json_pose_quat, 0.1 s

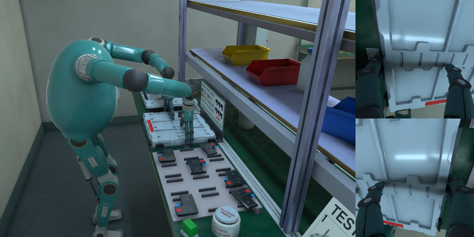R 454 -348 31, -2 20 -98, 3 -98 -20, 126, tips 0 -75 145, 12 72 147, -12 71 147. L 422 -109 31, 1 -18 -98, 3 -98 18, 126, tips 0 74 146, 12 -72 148, -12 -72 148. Base. Camera 108 -1662 709, 21 89 -40, 98 -22 1
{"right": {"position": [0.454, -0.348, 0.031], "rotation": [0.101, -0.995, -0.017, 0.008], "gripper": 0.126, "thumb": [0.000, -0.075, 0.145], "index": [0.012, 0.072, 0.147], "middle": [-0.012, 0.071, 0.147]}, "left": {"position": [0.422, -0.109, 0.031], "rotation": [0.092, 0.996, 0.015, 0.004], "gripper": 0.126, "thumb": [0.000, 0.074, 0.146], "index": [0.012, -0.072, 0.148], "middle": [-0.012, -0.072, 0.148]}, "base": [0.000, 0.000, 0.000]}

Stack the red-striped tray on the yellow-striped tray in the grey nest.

{"right": {"position": [0.453, -0.354, 0.031], "rotation": [0.116, -0.993, -0.017, 0.007], "gripper": 0.119, "thumb": [0.000, -0.076, 0.145], "index": [0.012, 0.059, 0.151], "middle": [-0.012, 0.063, 0.150]}, "left": {"position": [0.421, -0.103, 0.031], "rotation": [0.106, 0.994, 0.016, 0.001], "gripper": 0.118, "thumb": [0.000, 0.075, 0.146], "index": [0.012, -0.062, 0.151], "middle": [-0.012, -0.059, 0.152]}}
